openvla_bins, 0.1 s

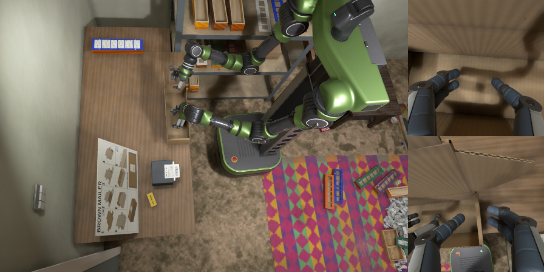R -162 -295 1609, -52 32 79, -7 -94 33, 39, tips 0 -29 145, 12 28 146, -12 28 147. L -163 -94 1652, -50 35 79, -9 -93 35, 57, tips 0 37 146, 12 -36 146, -12 -38 146. Base. Camera 2367, 13 -31 -94

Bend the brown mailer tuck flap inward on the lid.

127 123 121 110 140 134 80 128 128 128 128 128 128 128 128 128 128 128 128 128 128 128 121 128 128 128 128 128 128 128 128 128 128 128 128
